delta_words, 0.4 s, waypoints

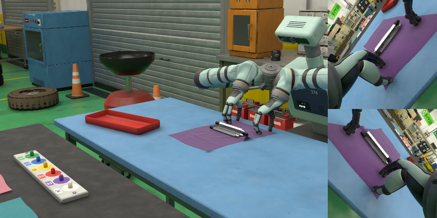R 255 481 1639, 0 100 0, -76 0 -65, 38, tips 13 14 104, 18 64 106, 4 64 106. L 344 482 1503, 0 100 0, 90 0 43, 38, tips 13 -14 104, 18 -65 105, 3 -64 105. Base. Camera 495, -1 25 97, 100 3 0

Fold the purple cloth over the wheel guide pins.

R right 1 down 3 away 1 close 7t500505500i500494500m500495500 L down 3 close 6t500495500i500504500m500504500 B500500500
